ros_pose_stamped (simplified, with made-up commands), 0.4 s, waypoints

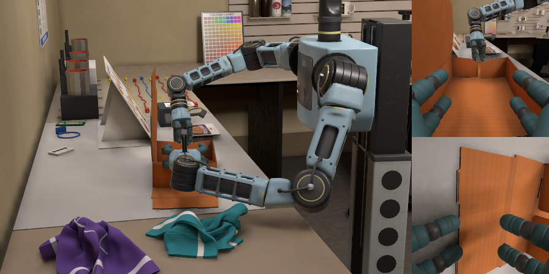R 450 -308 12, -11 56 -82, -7 82 57, 37, tips 18 -27 111, 19 26 111, -19 26 111, -19 -27 111. L 450 34 93, -1 -100 -4, -100 1 0, 72, tips 19 44 131, 19 -44 131, -19 -44 131, -19 45 131. Base. Camera 457 1659 575, -4 -96 -26, -100 4 -2
right_pose: {position: {x: 0.4503, y: -0.3076, z: 0.0122}, orientation: {x: 0.051, y: -0.953, z: -0.296, w: 0.041}}
right_gripper: {position: 0.0370}
right_thumb: {thumb_x: 0.0185, thumb_y: -0.0267, thumb_z: 0.1110}
right_index: {index_x: 0.0186, index_y: 0.0265, index_z: 0.1110}
right_middle: {middle_x: -0.0186, middle_y: 0.0263, middle_z: 0.1110}
right_ring: {ring_x: -0.0186, ring_y: -0.0269, ring_z: 0.1111}
left_pose: {position: {x: 0.4504, y: 0.0336, z: 0.0927}, orientation: {x: 0.507, y: -0.513, z: 0.486, w: 0.494}}
left_gripper: {position: 0.0722}
left_thumb: {thumb_x: 0.0186, thumb_y: 0.0443, thumb_z: 0.1308}
left_index: {index_x: 0.0186, index_y: -0.0441, index_z: 0.1311}
left_middle: {middle_x: -0.0186, middle_y: -0.0442, middle_z: 0.1312}
left_ring: {ring_x: -0.0186, ring_y: 0.0452, ring_z: 0.1314}
base: {forward: 0.0000, left: 0.0000, turn_left: 0.000}

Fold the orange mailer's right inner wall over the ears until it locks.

right_pose: {position: {x: 0.4508, y: -0.3020, z: 0.0193}, orientation: {x: 0.059, y: -0.952, z: -0.300, w: 0.030}}
right_gripper: {position: 0.0366}
right_thumb: {thumb_x: 0.0185, thumb_y: -0.0263, thumb_z: 0.1112}
right_index: {index_x: 0.0186, index_y: 0.0270, index_z: 0.1108}
right_middle: {middle_x: -0.0186, middle_y: 0.0264, middle_z: 0.1113}
right_ring: {ring_x: -0.0186, ring_y: -0.0260, ring_z: 0.1111}
left_pose: {position: {x: 0.4511, y: 0.0321, z: 0.0861}, orientation: {x: 0.501, y: -0.508, z: 0.492, w: 0.499}}
left_gripper: {position: 0.0727}
left_thumb: {thumb_x: 0.0186, thumb_y: 0.0446, thumb_z: 0.1308}
left_index: {index_x: 0.0186, index_y: -0.0440, index_z: 0.1305}
left_middle: {middle_x: -0.0186, middle_y: -0.0453, middle_z: 0.1311}
left_ring: {ring_x: -0.0186, ring_y: 0.0443, ring_z: 0.1304}
